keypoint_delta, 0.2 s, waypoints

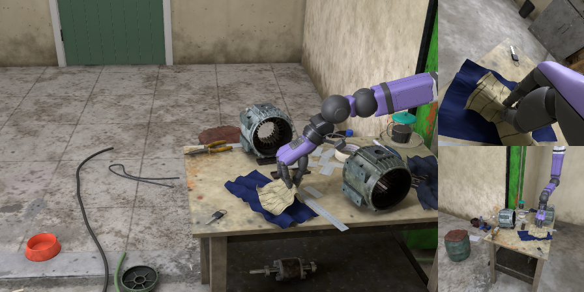R 195 758 1187, 0 100 0, -98 0 -21, 0, tips 15 41 123, 21 52 120, 2 49 123, -12 48 120, -28 50 106. Base. Camera 1395, 0 48 88, 100 0 0

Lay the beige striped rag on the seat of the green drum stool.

R500484500t506534479i499483492m503490494r500501500l500501500 B500500500
